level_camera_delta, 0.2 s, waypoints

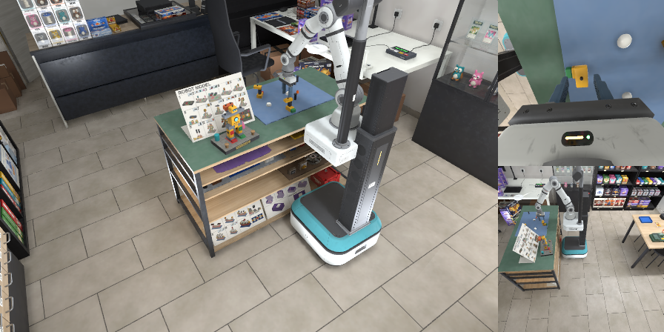R 194 988 1819, 0 100 0, -54 0 84, 48. Base. Camera 1120, -3 65 76, 100 4 0

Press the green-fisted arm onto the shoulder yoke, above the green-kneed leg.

R500530500500501500500 B500500500
